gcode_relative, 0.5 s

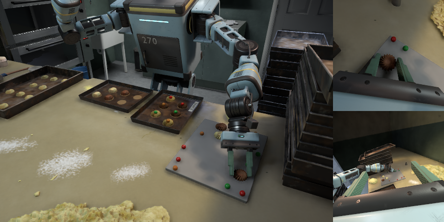R 470 -76 513, 27 96 -7, 96 -27 6, 110. L 695 597 28, 70 27 -66, 35 -94 -1, 41. Base. Camera 1246 623 546, -77 -39 -51, -44 90 -1

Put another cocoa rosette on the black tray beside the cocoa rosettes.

T2 G91 G1 X0.0 Y-0.1 Z1.3 A0.0 B0.0 C0.0 S36.8
